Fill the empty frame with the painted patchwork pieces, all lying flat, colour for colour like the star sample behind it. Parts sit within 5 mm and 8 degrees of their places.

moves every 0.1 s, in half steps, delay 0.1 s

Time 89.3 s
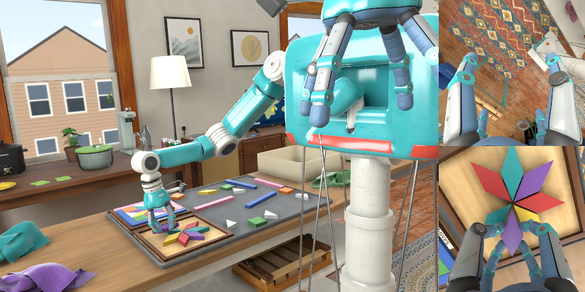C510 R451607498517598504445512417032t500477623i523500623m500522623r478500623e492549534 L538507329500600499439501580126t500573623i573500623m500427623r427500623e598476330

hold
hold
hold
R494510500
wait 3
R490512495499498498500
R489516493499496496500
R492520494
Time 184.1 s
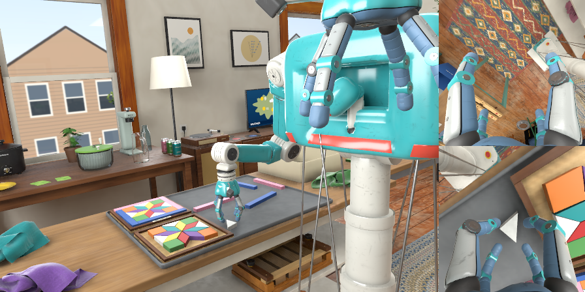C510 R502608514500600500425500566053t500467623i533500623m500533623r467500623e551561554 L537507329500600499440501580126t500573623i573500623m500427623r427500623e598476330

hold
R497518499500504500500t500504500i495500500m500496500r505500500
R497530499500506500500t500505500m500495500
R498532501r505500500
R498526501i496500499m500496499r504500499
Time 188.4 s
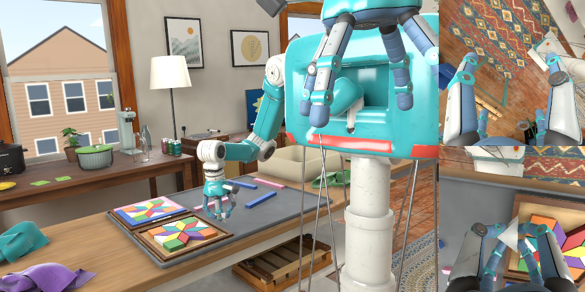C510 R494603504506600506400506500028t500479623i519500622m500519622r479500623e526559553 L538507329500600499439501580126t500573623i573500623m500427623r427500623e598476330

R463506463507432496500i490498496m499492497r514498494
R463506463508432498500i490498496m499492497r514498494
R465506463508432498500i490498496m498492497r514498494
R463506463508432500500i490498496m498492497r514498494
R463508463506432500500i491498496m498492497r514498494
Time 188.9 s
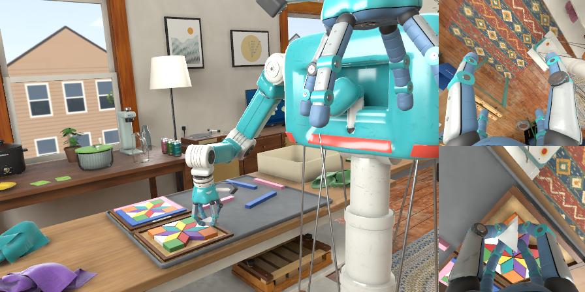C510 R485603494503599516421512440028t500479623i519500622m500519622r479500623e507555546 L538507329500600499439501580126t500573623i573500623m500427623r427500623e598476330

R464508465506432500500i491498496m498492497r514498494
R468512466507438502500i491498496m498492497r514498494
R471518469507446502500i491498496m498492497r514498494
R476520478505460503500i491497497m498492497r514498494
R483516486503474501500i491497497m498492497r514497494
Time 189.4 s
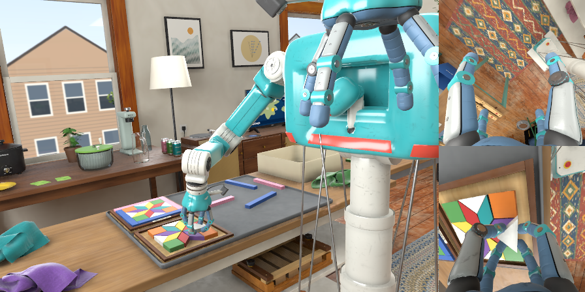C510 R477605486491597520467516407028t500479623i519500622m500520622r479500623e495550539 L538507329500600499439501580126t500573623i573500623m500427623r427500623e598476330

R489516491501486502500i491497496m498492497r514497493
R494516495t500510495i491497496m498492497r515497493
R495514497500500500500i491497496m498493497r514497493
R496510499i491497496m498493497r514497494
R495508497i491497496m498493497r514497494
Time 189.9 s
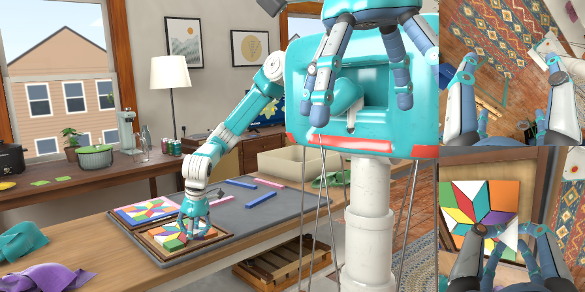C510 R475607484487597520479517404028t500479623i519500623m500520622r479500623e494549537 L538507329500600499439501580126t500573623i573500623m500427623r427500623e598476330

Ri491497496m498493497r514497494
Ri491497496m498493497r514497494
Ri491497496m497493497r514497494
Ri491497497m497493498r514497494
R497510497502500499500i492497497m497493498r514497494
R498512494i492497497m497493498r514497494
R498516494502500499500i491497496m497493497r515497494
R497518497i491497496m497493497r515497494
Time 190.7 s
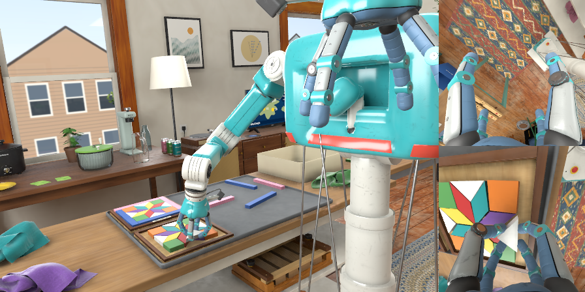C510 R475608484487597520479518404028t500479623i519500623m500520623r479500623e494549537 L538507329500600499440501580126t500573623i573500623m500427623r427500623e598476330

R494516502i491497496m497493497r515497493
R493512504i492497496m497493497r514497493
R490510503i492496496m497493497r514497493
R492508502i492496497m497493497r514497494
Ri492496497m497493497r514496494
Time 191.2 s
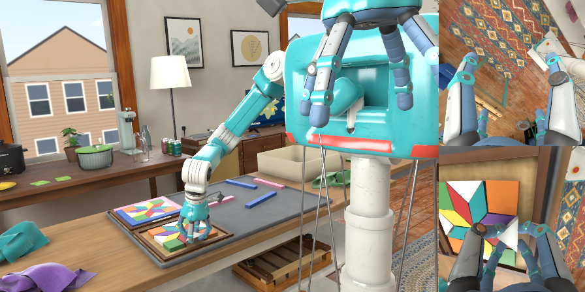C510 R475610484487597521479518404028t500479623i519500622m500520622r479500623e495550537 L538507329500600499440501580126t500573623i573500623m500427623r427500623e598476330

Ri492496497m497493497r514496494
Ri492496497m497493497r515496494
Ri492496497m497493497r515496493
Rt500507497i494497497m498495498r511497495
R495508497t500502499i498499499m499498499r504499498
R495510497t500499500i501500500m500501500r499500500
Rt500498500i502500500m500502500r498500500
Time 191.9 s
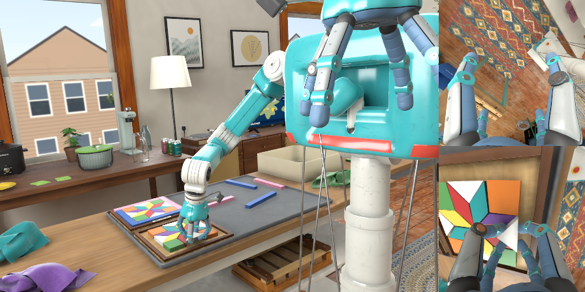C510 R475610485487597521479518404029t500478623i520500622m500520622r479500623e495550537 L538507329500600499440501580126t500573623i573500623m500427623r427500623e598476330

Rt500497500i504500500m500504500r497500500
R495504497t500496500i505500500m500505500r496500500
R495500497t500493500i509500500m500508500r492500500
R495488497
R496478499500502500500m500505501
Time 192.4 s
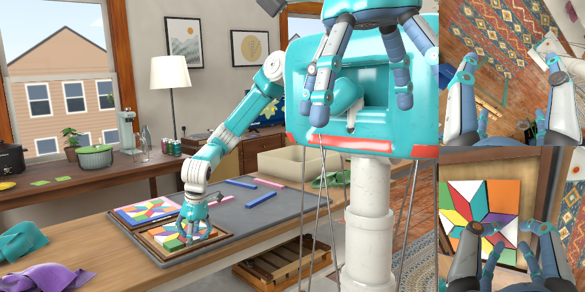C510 R475609485487597521479518404042t500471623i527500623m500527622r472500623e494550537 L538507329500600499439501580126t500573623i573500623m500427623r427500623e598476330

R496484508500510500500i503500501r498500500
R499496517499520498500
R501502529497534499500m500501500
R500500542497546499500
R502502554497556499500
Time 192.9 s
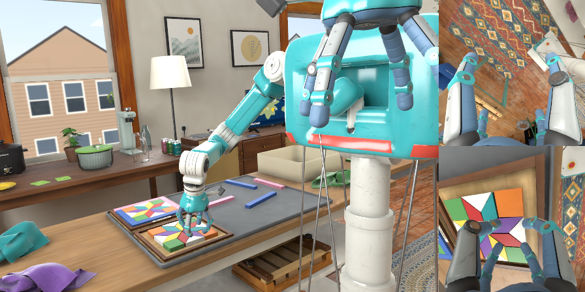C510 R475605490492597521461517409048t500469623i531500623m500530623r469500623e495549540 L538507329500600499440501580126t500573623i573500623m500427623r427500623e598476330

R504504560496564499500
R506504561494566500500
R505506561494566500500
R505506561496568501500
R505506563496568501500
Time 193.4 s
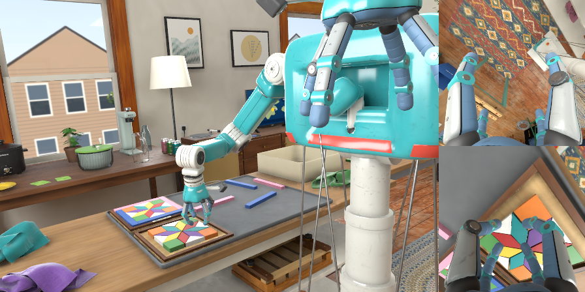C510 R478604506505598517417513446048t500469623i531500623m500531623r469500623e505550552 L538507329500600499440501580126t500573623i573500623m500427623r427500623e598476330

R507506563496566501500
R507508563497566503500
R506508561497566503500
R507506563497566503500
R507506563497566505500
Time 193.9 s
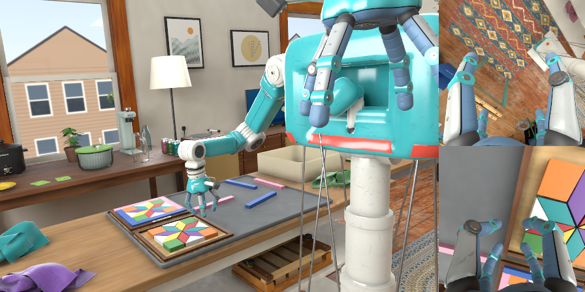C510 R481604523511599509401510506048t500469623i531500623m500531623r469500623e519551562 L538507329500600499440501580126t500573623i573500623m500427623r427500623e598476330

R507508563497566505500
R507508563497568505500
R509508562499568504500
R508506560500566506500
R508506560502566506500
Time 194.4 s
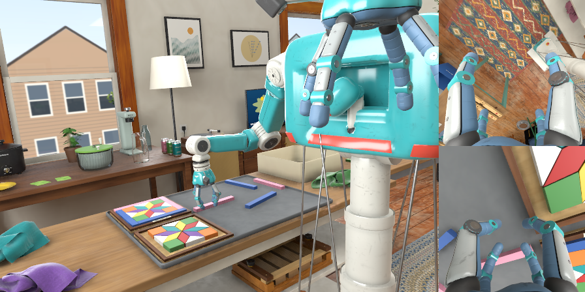C510 R484604541508600501423506563048t500469623i531500623m500531623r469500623e535551568 L538507329500600499440501580126t500573623i573500623m500427623r427500623e598476330

R508506560501566504500
R508508560501566504500
R508510560501566504500
R510512558501564504500
R508516554503560503500
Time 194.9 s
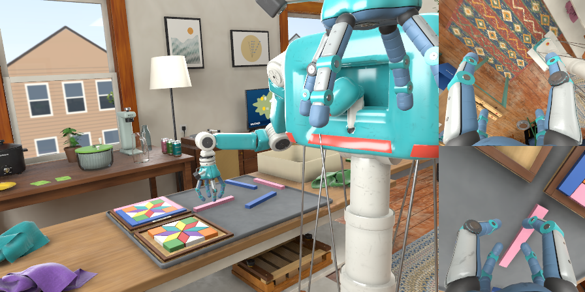C510 R486604558503600498474502597048t500469623i531500623m500531623r469500623e548553567 L538507329500600499440501580126t500573623i573500623m500427623r427500623e598476330

R506520546503552503500
R504518532503538501500
R502516520503524501500
R499512509500512500500
hold
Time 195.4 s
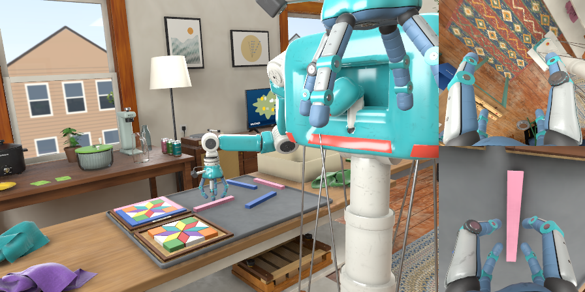C510 R488607568500600501512499599048t500469623i531500623m500531623r469500623e553555564 L538507329500600499440501580126t500573623i573500623m500427623r427500623e598476330

R497506497500500500500
hold
hold
hold
R497516497499502498500
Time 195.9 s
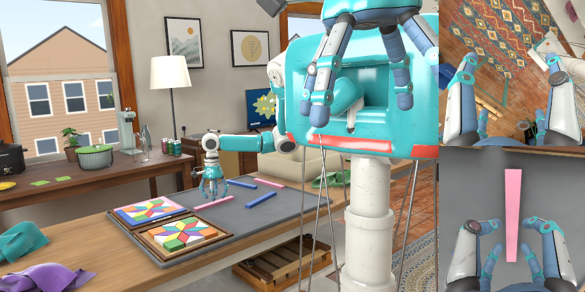C510 R488608568500600501512499599048t500469623i531500623m500531623r469500623e554555564 L538507329500600499440501580126t500573623i573500623m500427623r427500623e598476330

R496526495499504498500
R496530495
R497528497
R497522499
R499516498
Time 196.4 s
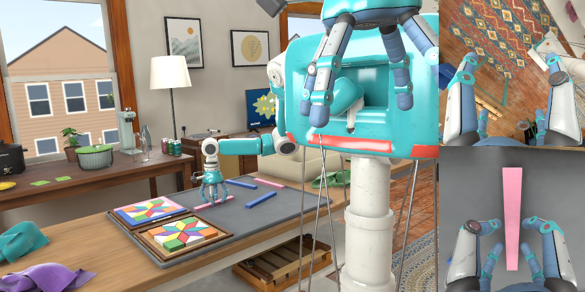C510 R488613568500600501514499599048t500469623i531500623m500531623r469500623e553556562 L538507329500600499440501580126t500573623i573500623m500427623r427500623e598476330

R499510496
hold
hold
R497506497498502501500t500504500i494500500m500495500r505500500
hold
R497506499t500504500i494500500m500495500r505500500
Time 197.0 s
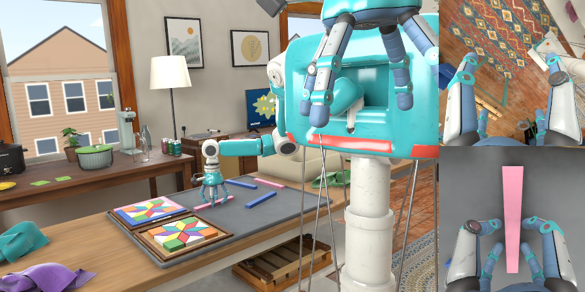C510 R488614568500600500515500599047t500470623i530500624m500530623r470500623e553556561 L538507329500600499440501580126t500573623i573500623m500427623r427500623e598476330

Rt500504501i494500500m500495500r505500500
Rt500504501i494500500m500495500r505500500
Rt500505500i494500500m500495500r505500500
Rt500502499i496500499m500497499r503500499
Rt500505497i492500496m500493497r508500497
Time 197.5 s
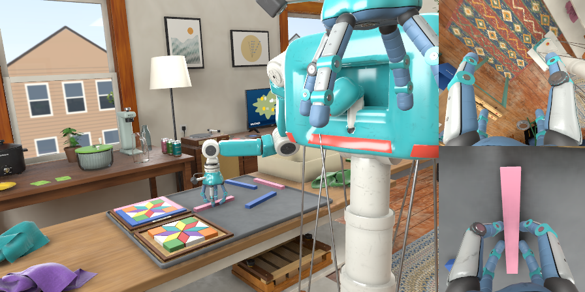C510 R488614568500600500515500599035t500475624i523500624m500524624r476500624e553556561 L538507329500600499440501580126t500573623i573500623m500427623r427500623e598476330

R499500498t500509496i487500493m500488494r513500494
R499490498t500510496i485500493m500486494r514500494
R497478497i486500494m500488495
R494470495i487500495
R487472485499500498500
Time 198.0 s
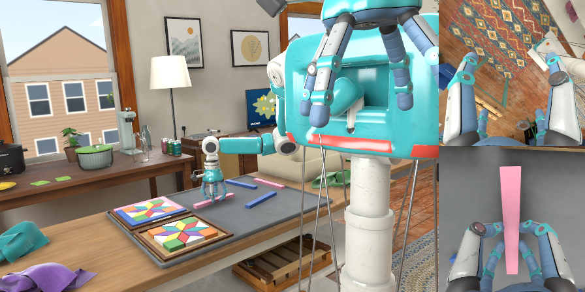C510 R488610568500600500515500599032t500477623i522500623m500522622r477500623e554556562 L538507329500600499440501580126t500573623i573500623m500427623r427500623e598476330

R477476472
R460482454
R445488438499502498500
R432496425
R428502416497502499500
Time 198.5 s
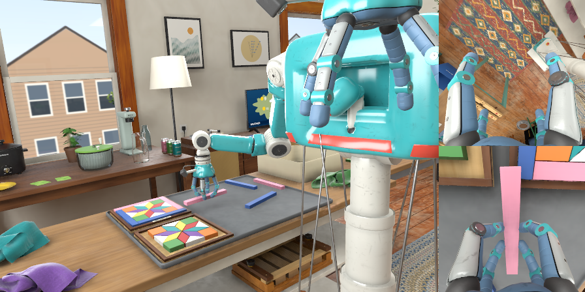C510 R479603557501600500516500599032t500477623i522500623m500522622r477500623e545558560 L538507329500600499440501580126t500573623i573500623m500427623r427500623e598476330

R425506413497502499500e468510479
R425506413497502499500
R425506413497502499500
R425508413497502499500
R429512421497502499500
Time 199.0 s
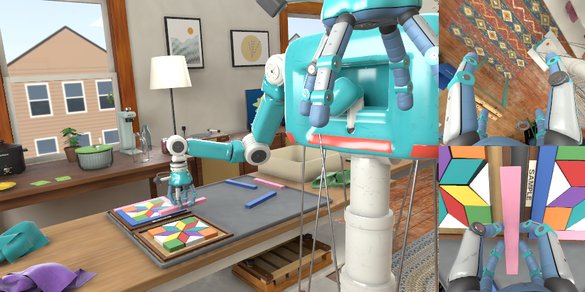C510 R459603534502600499518501598032t500477623i522500623m500522622r477500623e523561548 L538507329500600499439501580126t500573623i573500623m500427623r427500623e598476330

R439514431497502499500
R455518449
R468518464
R479518481
R489516493
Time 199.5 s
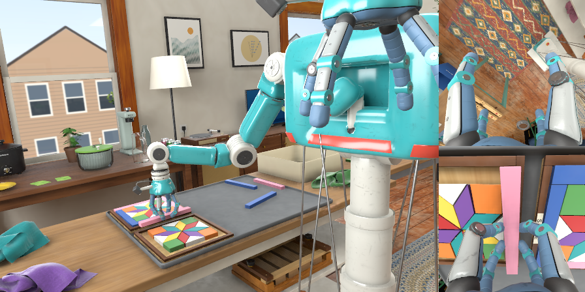C510 R447606520502600498519502598032t500477623i522500623m500522622r477500623e509560535 L538507329500600499439501580126t500573623i573500623m500427623r427500623e598476330

R496514499
R496512499
hold
hold
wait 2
R494510500498502501500
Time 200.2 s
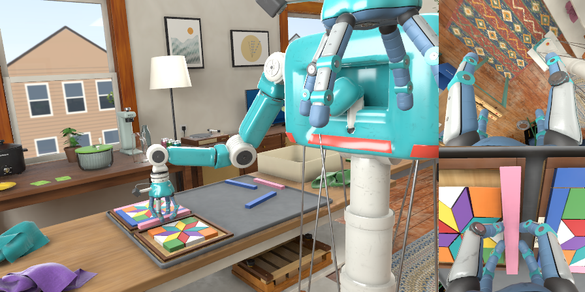C510 R447607520502600498519502598032t500477623i522500623m500522622r477500623e509560534 L538507329500600499440501580126t500573623i573500623m500427623r427500623e598476330

R492514500497504499500
R494516500
R494516495
R498516492
R501512489
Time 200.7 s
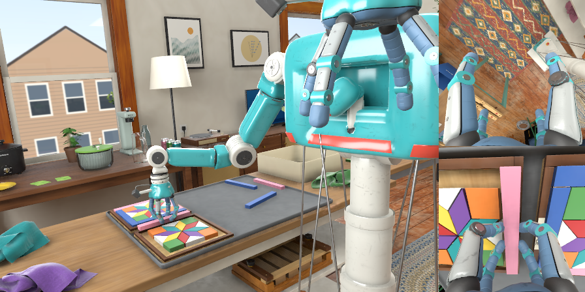C510 R447609520503600497521503598032t500477623i522500623m500522622r477500623e509560534 L538507329500600499440501580126t500573623i573500623m500427623r427500623e598476330

R501508489
hold
R496508495
hold
hold
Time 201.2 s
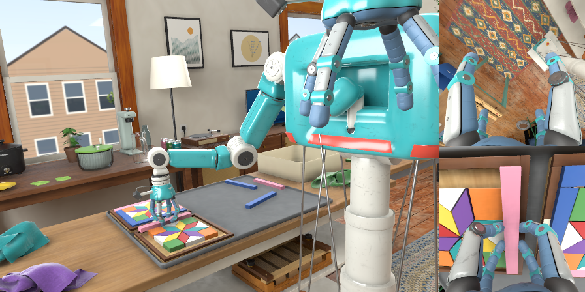C510 R448610519503600497520503598032t500477623i522500623m500522622r477500623e510561533 L538507329500600499440501580126t500573623i573500623m500427623r427500623e598476330

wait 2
Rt500504498i493500497m500494498r507500497
R495506497t500499500i499500500m500499500r501500500
Rt500498500i501500500m500501500r499500500
Rt500498500i503500500m500503500r497500500
Rt500497500i504500500m500504500r496500500
Rt500494500i508500500m500506500r494500500
Rm500506500
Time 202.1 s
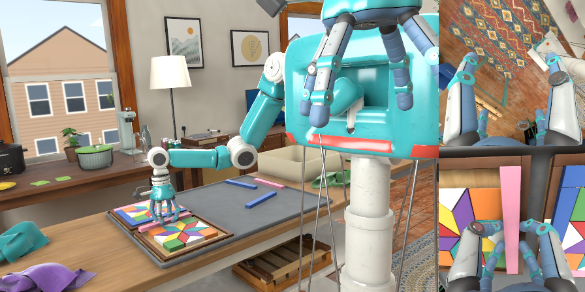C510 R448610518503600497520503598039t500474623i525500623m500525623r474500623e510561533 L538507329500600499440501580126t500573623i573500623m500427623r427500623e598476330

Rt500497500m500504500
Ri502500500
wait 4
R495506497
R495498497
R495486497
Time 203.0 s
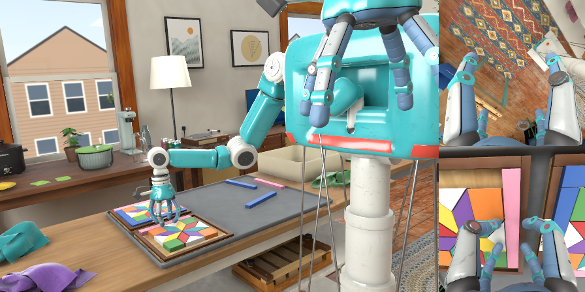C510 R448610518503600497520503598049t500469623i531500623m500531623r469500623e510561533 L538507329500600499440501580126t500573623i573500623m500427623r427500623e598476330

R500484506500496500500
R510494520500490500500
R525500540500480500500e572506576
R540498561500470500500e586500595
R552500580500460500500e600492607
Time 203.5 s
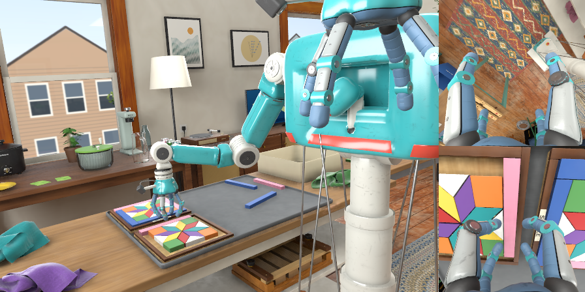C510 R451606523502600497513503599049t500469623i531500623m500531623r469500623e513560539 L538507329500600499440501580126t500573623i573500623m500427623r427500623e598476330

R563504595500454500500
R568504603500450500500
R568504604500450500500
R568506603500450500500
R570508604500450500500
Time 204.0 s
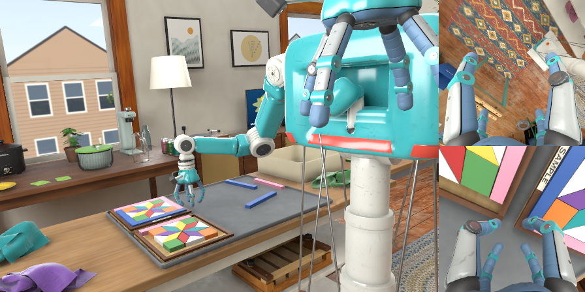C510 R469604549503600499470502595049t500469623i531500623m500531623r469500623e531555562 L538507329500600499440501580126t500573623i573500623m500427623r427500623e598476330

R570506604500450500500
R570506604500450500500
R570506604500448500500
R570506604500448500500
R572506603498450501500
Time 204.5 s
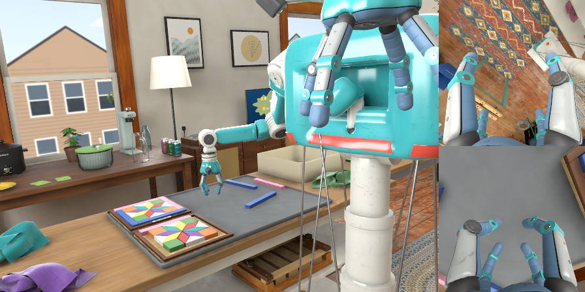C510 R489604578502600500430501571049t500469623i531500623m500531623r469500623e552541579 L538507329500600499440501580126t500573623i573500623m500427623r427500623e598476330

R572506603499450503500
R572504603501448502500
R570504604500448500500e575452506
R566508599500452500500e562480491
R561516588500456500500e550504480
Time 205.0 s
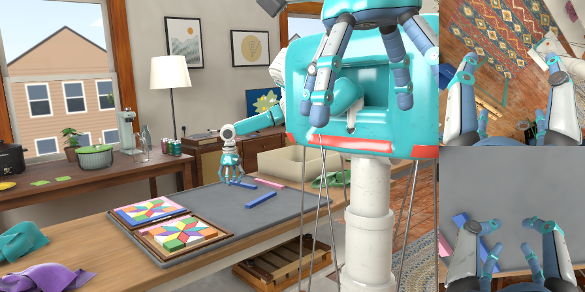C510 R508604607501600501405500531049t500469623i531500623m500531623r469500623e567526586 L538507329500600499440501580126t500573623i573500623m500427623r427500623e598476330

R550520566500464500500e536508482
R532518542500474500500
R518512524499484498500
R505506509
R498504501
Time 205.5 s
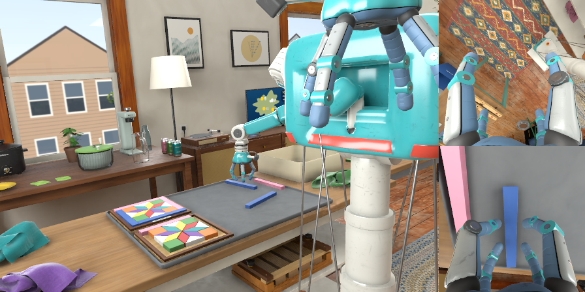C510 R521607624500600500400500502049t500469623i531500623m500531623r469500623e571526584 L538507329500600499440501580126t500573623i573500623m500427623r427500623e598476330

hold
R496502495
hold
hold
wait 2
R496498495
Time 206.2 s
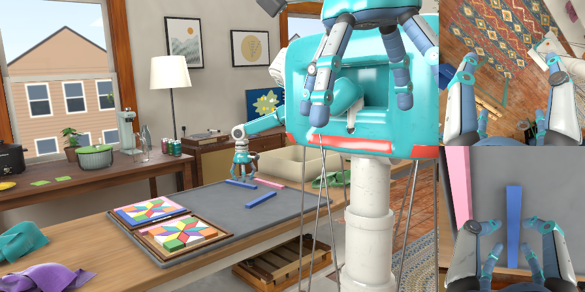C510 R521607624500600501400500502049t500469623i531500623m500531623r469500623e571526584 L538507329500600499440501580126t500573623i573500623m500427623r427500623e598476330

hold
hold
hold
R487502504
R477500513498502501500
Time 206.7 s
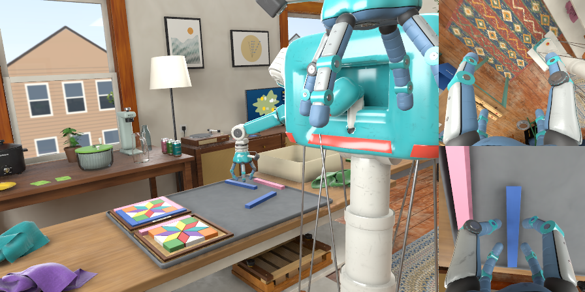C510 R521607624500600501400500502049t500469623i531500623m500531623r469500623e571526584 L538507329500600499440501580126t500573623i573500623m500427623r427500623e598476330

R480500510
R492502500500502500500
R497502497
hold
hold
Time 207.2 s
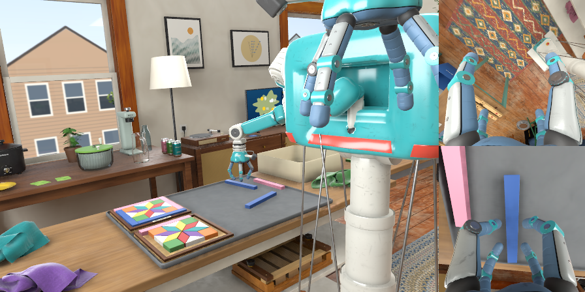C510 R518607626500600500400500504049t500469623i531500623m500531623r469500623e568526585 L538507329500600499440501580126t500573623i573500623m500427623r427500623e598476330

hold
R495514497
R494526500
R494528500499498498500
R495524497
R496518495
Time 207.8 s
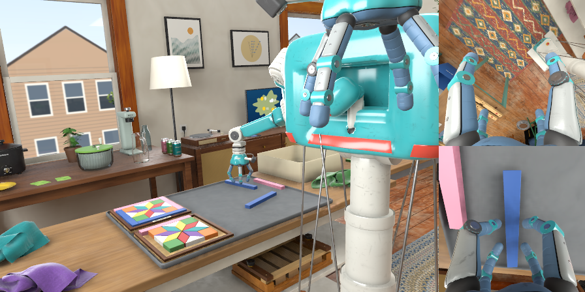C510 R517611627500600500400500503049t500469623i531500623m500531623r469500623e565529585 L538507329500600499440501580126t500573623i573500623m500427623r427500623e598476330

R498512494
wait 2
R497502497
hold
Rt500504500i495500500m500496500r504500500
Rm500495500r505500500
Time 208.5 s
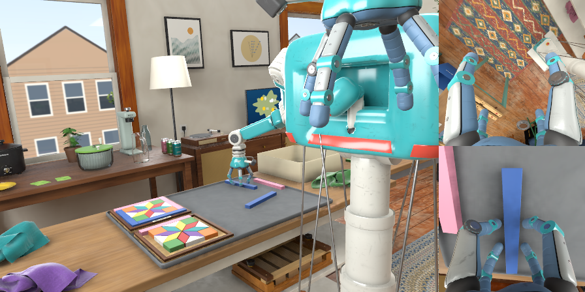C510 R517613627500600500400500503049t500469623i531500623m500531623r469500623e564530584 L538507329500600499440501580126t500573623i573500623m500427623r427500623e598476330

R499502498500502500500t500505500i495500500r505500500
Rt500505500i494500500m500495500r505500500
Rt500504500i494500500m500495500r505500500
Rt500504500i494500500m500495500r505500500
Rt500501500i498500499m500499500r501500500
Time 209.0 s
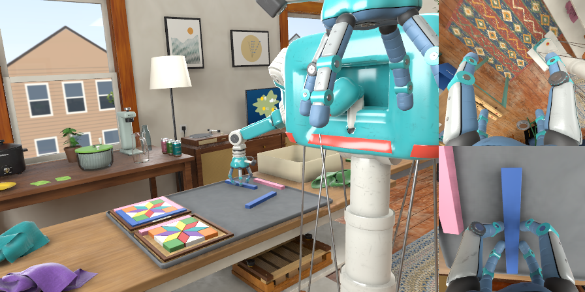C510 R517613627500600500400500504036t500476623i524500624m500524623r476500624e564530584 L538507329500600499440501580126t500573623i573500623m500427623r427500623e598476330

Rt500504498i493500497m500494498r506500497
R496500495t500507497i488500495m500489496r511500495
R496494495t500509496i486500494m500487494r514500494
R497486497
R497476497r512500495
R496468495
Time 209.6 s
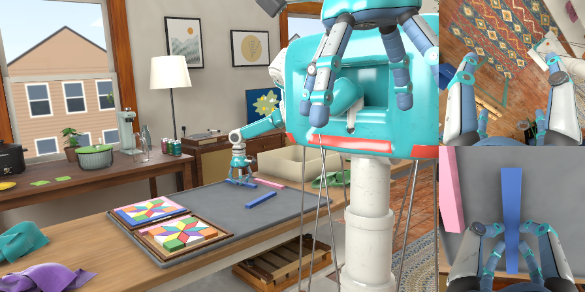C510 R517612627500600500400500504032t500477622i522500623m500523622r478500622e565529584 L538507329500600499440501580126t500573623i573500623m500427623r427500623e598476330

R490474480
R480482462
R470486436499502498500
R456484413499504498500
R444488394499504498500
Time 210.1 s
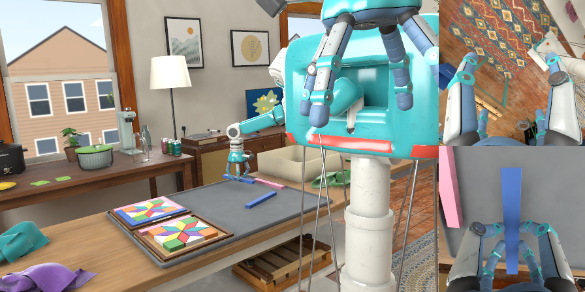C510 R514605620500600501400500504032t500477622i522500623m500523622r478500622e568526585 L538507329500600499440501580126t500573623i573500623m500427623r427500623e598476330

R438494383
R437500377499504498500
R437504377
R437504377499504498500
R438504377e491534478
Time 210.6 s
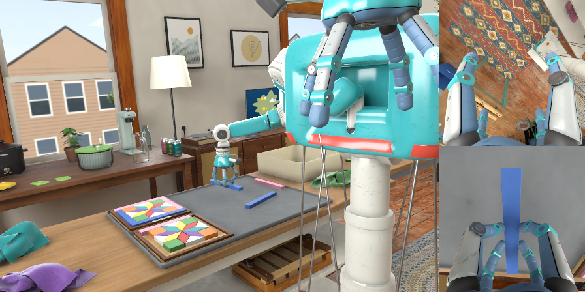C510 R498603590501600501400501508032t500477622i522500623m500523622r478500622e561533583 L538507329500600499440501580126t500573623i573500623m500427623r427500623e598476330

R438506377499504498500
R439506379
R437506379497504499500
R437506377
R437506379499504498500
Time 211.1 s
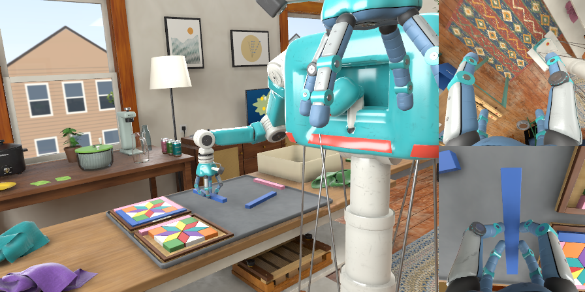C510 R482603557502600502401501512032t500477622i522500623m500523622r478500622e543546574 L538507329500600499440501580126t500573623i573500623m500427623r427500623e598476330

R439506379
R439508379500504500500
R437506379500504500500
R437506379499504498500
R435506380499504498500
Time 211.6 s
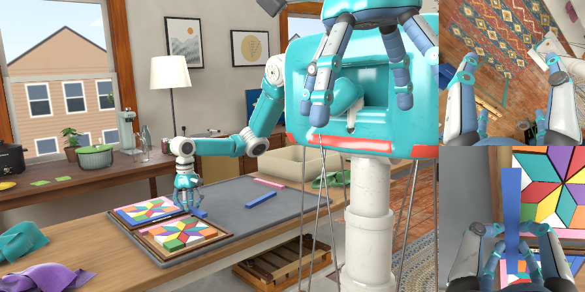C510 R466603525502600502401502515032t500477622i522500623m500523622r478500622e520556555 L538507329500600499439501580126t500573623i573500623m500427623r427500623e598476330

R435508380
R436510382500504500500
R441516391
R447520405500504500500
R458526432499504498500
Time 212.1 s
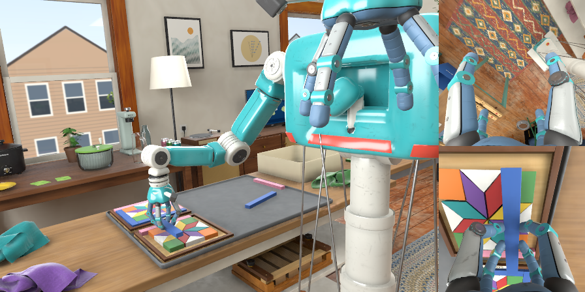C510 R450604494503600502402503518032t500477622i522500623m500523622r478500622e501556529 L538507329500600499439501580126t500573623i573500623m500427623r427500623e598476330

R470526457501504497500
R482526483
R491524499i487499495m500489496r512499496
R495522504i487499495r512499496
R495522504i487499495r512499496
